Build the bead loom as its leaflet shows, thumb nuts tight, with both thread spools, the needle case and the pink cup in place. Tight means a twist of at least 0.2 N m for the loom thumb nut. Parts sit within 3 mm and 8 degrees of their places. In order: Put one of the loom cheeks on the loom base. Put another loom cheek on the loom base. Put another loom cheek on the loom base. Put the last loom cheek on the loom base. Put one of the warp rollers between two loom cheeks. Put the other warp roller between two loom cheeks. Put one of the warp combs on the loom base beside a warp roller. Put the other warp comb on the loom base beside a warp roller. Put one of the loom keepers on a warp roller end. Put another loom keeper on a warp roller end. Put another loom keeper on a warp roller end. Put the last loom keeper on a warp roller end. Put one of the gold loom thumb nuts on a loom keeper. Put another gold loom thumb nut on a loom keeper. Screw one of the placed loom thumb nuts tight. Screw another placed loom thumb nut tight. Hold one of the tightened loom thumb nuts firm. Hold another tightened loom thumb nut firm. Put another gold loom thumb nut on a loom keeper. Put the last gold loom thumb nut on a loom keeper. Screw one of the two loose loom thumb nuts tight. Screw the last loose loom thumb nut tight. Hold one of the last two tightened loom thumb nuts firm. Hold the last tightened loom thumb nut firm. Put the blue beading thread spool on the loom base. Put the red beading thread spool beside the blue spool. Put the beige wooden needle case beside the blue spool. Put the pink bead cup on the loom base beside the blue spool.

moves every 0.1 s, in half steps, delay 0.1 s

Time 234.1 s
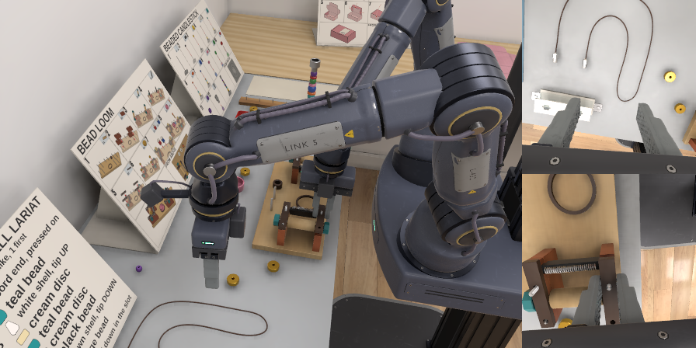C539 R541687446500600500598500481016e579568479 L488652374500600501507499600060e563569374

R502508501
R501504502
hold
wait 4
R503500503
hold
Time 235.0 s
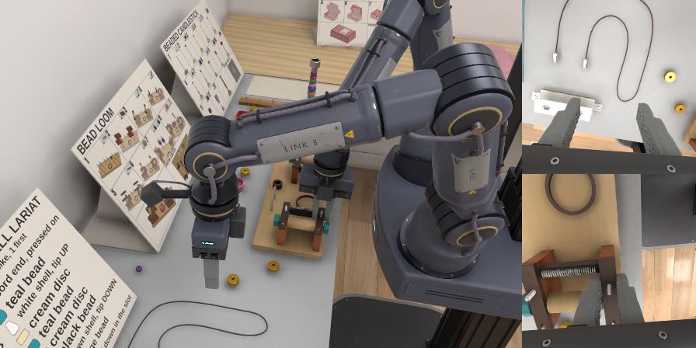C539 R541689446500600500598500481016e578569478 L488652374500600501507499600060e563569374

hold
hold
R502500501500500500510
R502500501500500500509
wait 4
R500488506500496500500 L504506509500494500482
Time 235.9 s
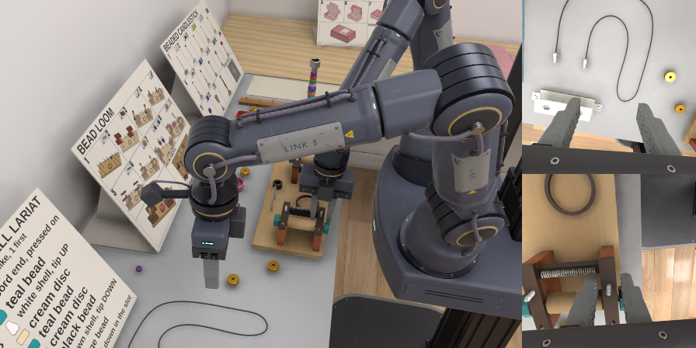C539 R541689446500600500598500481025e578569478 L488652374500600501507499600060e563569374

R497466512500488500500 L507522521500480500500
R482460528500464500517 L509544540500462500500
R465476550500432500500 L510566559500444500500
R451498571500408500500 L511582572500430500500
R447510579500398500500 L513592579500422500500
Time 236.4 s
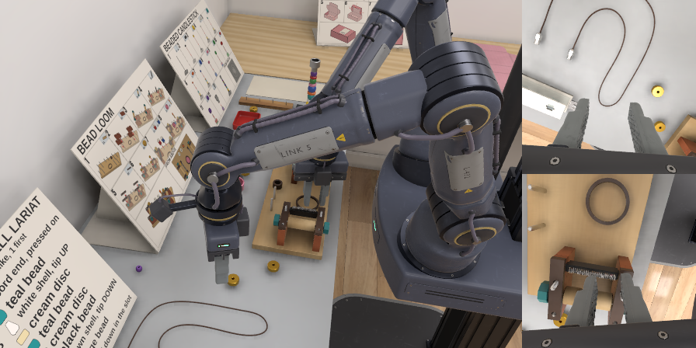C539 R536683453500600500599500516030e577567486 L489663383500600501475499597042e560570376

R444514580500394500500e445522584 L517594582500420500500
R444516582500390500500e447528585 L518598584500418500500
R444516582500390500500 L515592579500420500500
R446516582500390500500 L515586573500424500500
R444516582500390500500 L514570562500438500500
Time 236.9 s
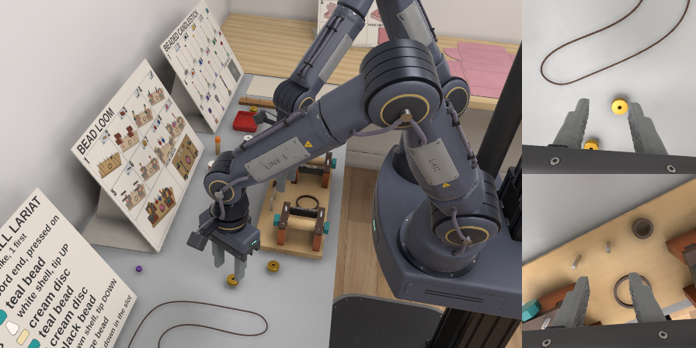C539 R522687471500600500553500585042e564572507 L492685402501600500422500563042e548574386

R444516580502394501500 L511548543499456502500
R444516580502390501500 L508528525501474502500
R447514579500392500500 L503510511502490501500
R447514577500396500500
R448516575499400502500 L500498500500500500500
